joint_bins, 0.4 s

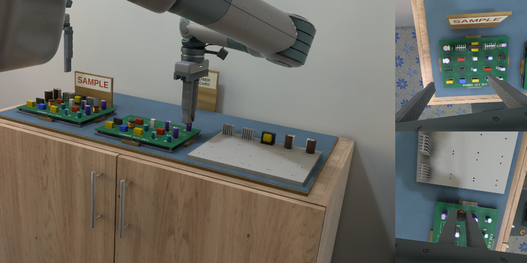R joints 66 39 -78 102 71 -90 -24, 591 -210 84, -1 0 -100, -100 10 1, 19. L joints 66 44 -63 100 74 -102 50, 617 284 168, 0 0 -100, 0 -100 0, 128. Torso joints 776. Base. Camera -573 -622 446, 90 30 -31, 33 -94 8

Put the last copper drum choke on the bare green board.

124 125 126 124 124 132 127 32 128 128 128 128 128 128 128 255 128 128 128 128
